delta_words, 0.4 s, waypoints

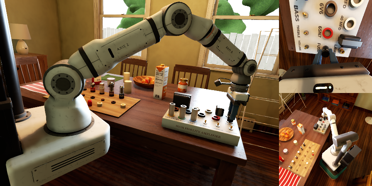R 440 316 678, 0 100 0, 21 0 98, 24. Base. Camera 400, 2 32 95, 100 -6 0

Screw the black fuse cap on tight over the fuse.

R left 1 cw 48 close 24 B500500500
